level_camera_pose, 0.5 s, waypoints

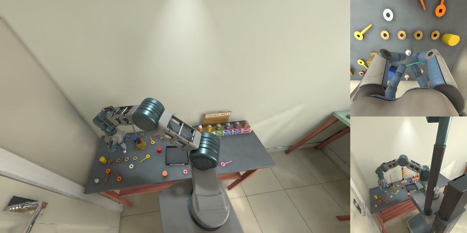R -344 708 395, 1 100 0, -80 0 60, 25, tips 0 -22 157, 22 0 158, 0 22 157, -23 0 158. Base. Camera 788, 0 73 68, 100 0 0
R414677349501600500420500560025t500500500i500500500m500500500r500500500 B500500500

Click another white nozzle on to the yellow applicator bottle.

R414687349500600500421500561025
